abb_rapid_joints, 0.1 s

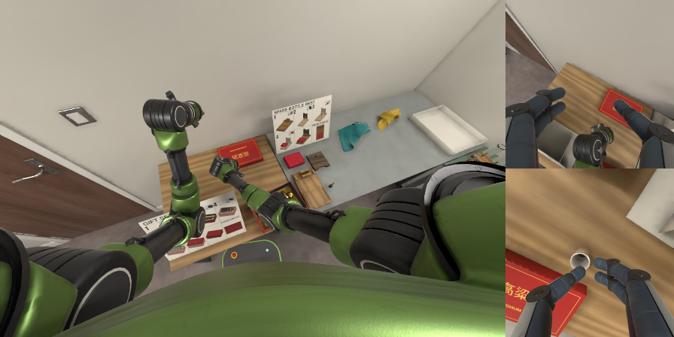R joints -38 24 54 -41 -75 -89, 541 46 879, 0 -1 -100, -74 68 -1, 11, tips 0 -15 145, 12 14 147, -12 14 146. L joints -10 19 133 6 -101 129, 576 179 1297, 45 35 -82, 61 -80 0, 70, tips 0 44 145, 12 -43 146, -12 -42 147. Torso joints 796. Base. Camera 98 -8 1783, 47 -6 -88, -13 -99 0
T_ROB_R: MoveAbsJ [-37.8,23.9,54.2,-41.5,-74.8,-89.4], vmax, fine, tool0;
T_ROB_R: g_MoveTo 11.3;
T_ROB_R: Set_thumb [0.0,-14.6,145.3];
T_ROB_R: Set_index [11.5,13.8,146.6];
T_ROB_R: Set_middle [-11.5,13.8,146.4];
T_ROB_L: MoveAbsJ [-10.3,19.5,132.7,6.5,-101.3,128.8], vmax, fine, tool0;
T_ROB_L: g_MoveTo 69.6;
T_ROB_L: Set_thumb [0.0,44.0,145.4];
T_ROB_L: Set_index [11.5,-43.0,146.5];
T_ROB_L: Set_middle [-11.5,-42.4,146.7];
Set_torso [795.5];
Set_base [0.0,0.0,0.0];

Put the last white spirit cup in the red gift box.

T_ROB_R: MoveAbsJ [-37.4,25.5,47.2,-41.9,-70.1,-86.5], vmax, fine, tool0;
T_ROB_R: g_MoveTo 11.4;
T_ROB_R: Set_thumb [0.0,-14.1,145.3];
T_ROB_R: Set_index [11.5,13.9,146.6];
T_ROB_R: Set_middle [-11.5,13.9,146.4];
T_ROB_L: g_MoveTo 70.4;
T_ROB_L: Set_thumb [0.0,44.0,145.3];
T_ROB_L: Set_index [11.5,-43.1,146.4];
T_ROB_L: Set_middle [-11.5,-42.8,146.8];
